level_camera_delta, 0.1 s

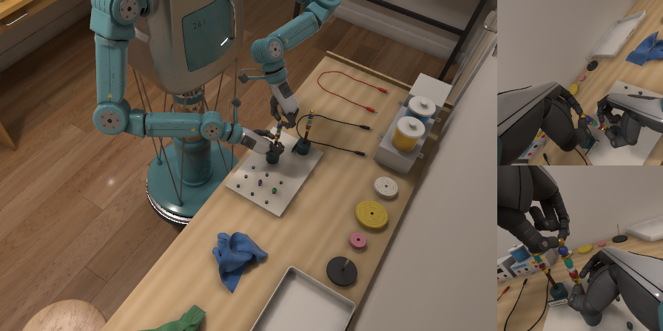R 145 1026 847, 70 50 51, 59 0 -81, 8, tips 18 31 106, 18 63 108, 6 44 69. L 148 943 846, 0 100 0, -68 0 74, 2, tips 18 -33 106, 19 -56 109, 6 -44 64. Base. Camera 1133, 4 81 59, 100 -5 0

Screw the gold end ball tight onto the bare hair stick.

R499500501500500500499t500501500i500500500m500500504 L497501501500500500498t501494497i501509495m500499499 B500500500
